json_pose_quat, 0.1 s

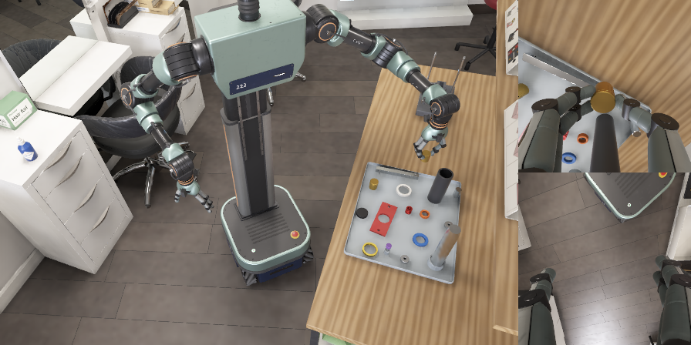R 159 -338 816, 0 0 -100, 64 77 0, 126, tips 0 -75 146, 12 74 147, -12 74 147. L 410 541 958, 0 0 -100, 26 96 0, 22, tips 0 20 145, 12 -19 146, -12 -20 146. Base. Camera 1171 -369 2129, -61 19 -77, 37 93 -6
{"right": {"position": [0.159, -0.338, 0.816], "rotation": [0.000, 0.341, 0.940, -0.001], "gripper": 0.126, "thumb": [0.000, -0.075, 0.146], "index": [0.012, 0.074, 0.147], "middle": [-0.012, 0.074, 0.147]}, "left": {"position": [0.410, 0.541, 0.958], "rotation": [0.002, 0.133, 0.991, 0.000], "gripper": 0.022, "thumb": [0.000, 0.020, 0.145], "index": [0.012, -0.019, 0.146], "middle": [-0.012, -0.020, 0.146]}, "base": [0.000, 0.000, 0.000]}

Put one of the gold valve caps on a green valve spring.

{"right": {"position": [0.159, -0.338, 0.817]}, "left": {"gripper": 0.008, "thumb": [0.000, 0.006, 0.139], "index": [0.012, -0.008, 0.142], "middle": [-0.012, -0.008, 0.142]}, "base": [0.000, 0.000, 0.001]}
